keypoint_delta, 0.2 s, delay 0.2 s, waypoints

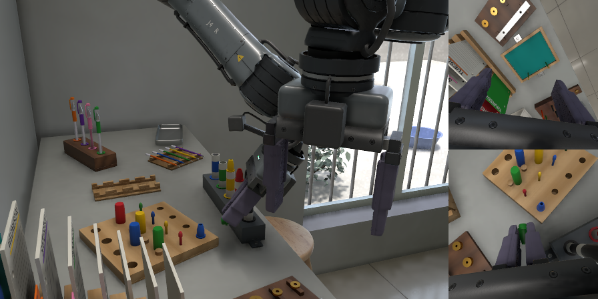R 16 355 657, -58 82 0, 0 0 100, 13. L 102 203 390, 0 100 0, 90 0 -43, 94. Base. Camera 442, 0 34 94, 100 -1 0

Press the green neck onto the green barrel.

R455445540564531514564531487 L500500500501500500501500500 B500500500
